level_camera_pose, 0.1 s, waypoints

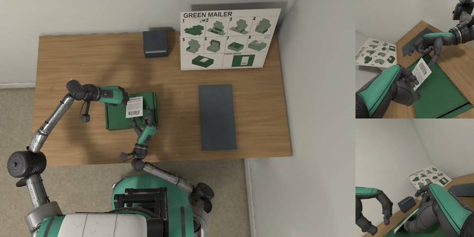R -160 995 205, -35 21 91, 81 -42 41, 49, tips 15 3 124, 15 91 126, 6 43 74, -10 40 66, -21 39 59. L -256 993 246, 0 100 0, -99 0 -11, 17, tips 15 -31 125, 21 -63 125, 4 -63 125, -12 -64 122, -27 -65 109. Base. Camera 1928, 0 98 18, 100 0 0
R460749301465521591581458541049t500500500i500500500m500500500r500500500l500500500 L436748311500600500401500489017t500500500i500500500m500500500r500500500l500500500 B500500500

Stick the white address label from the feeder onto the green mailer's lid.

R460751300465522591580456541049m500501500r500501500l500500499 L436748311500600500401500489018m500500499
